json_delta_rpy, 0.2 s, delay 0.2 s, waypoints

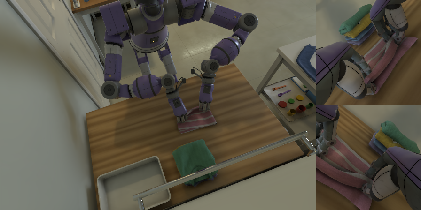R 526 -19 14, 15 1 -99, 99 3 15, 0, tips 17 43 122, 22 57 125, 5 58 124, -12 55 122. L 507 103 19, 17 -9 -98, -86 46 -20, 13, tips 16 -33 123, 21 -61 124, 4 -62 125, -12 -59 121. Base. Camera 900 -180 872, -50 6 -86, 32 94 -11

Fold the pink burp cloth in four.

{"right": {"position": {"x": 0.1, "y": -0.6, "z": -5.4}, "rotation": {"roll": -0.1, "pitch": 0.4, "yaw": -0.1}, "thumb": {"thumb_x": 1.6, "thumb_y": 25.1, "thumb_z": -13.1}, "index": {"index_x": -2.2, "index_y": -16.7, "index_z": -7.1}, "middle": {"middle_x": 0.2, "middle_y": -7.9, "middle_z": -3.0}, "ring": {"ring_x": 0.1, "ring_y": 0.4, "ring_z": -0.2}}, "left": {"position": {"x": -6.7, "y": 4.3, "z": 13.9}, "rotation": {"roll": 0.1, "pitch": 0.3, "yaw": 0.0}, "grip": 0.25, "thumb": {"thumb_x": -0.7, "thumb_y": 6.5, "thumb_z": 1.3}, "index": {"index_x": 0.0, "index_y": -5.1, "index_z": 0.8}, "middle": {"middle_x": 0.0, "middle_y": -4.7, "middle_z": 0.8}, "ring": {"ring_x": 0.0, "ring_y": -8.2, "ring_z": 0.0}}, "base": {"forward": 0.1, "left": -0.4, "turn_left": 0.0}}
